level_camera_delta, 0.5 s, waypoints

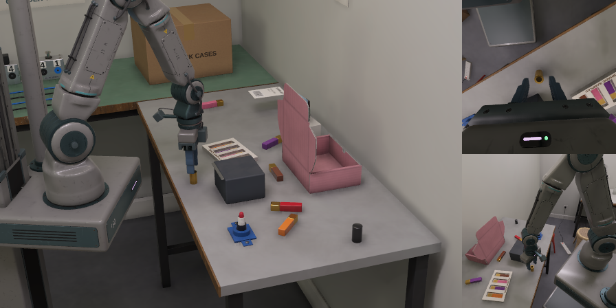R -140 885 1757, 0 100 0, 14 0 99, 41. Base. Camera 941, -2 44 90, 100 4 0

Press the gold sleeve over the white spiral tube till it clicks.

R500531500501500501500 B500500500
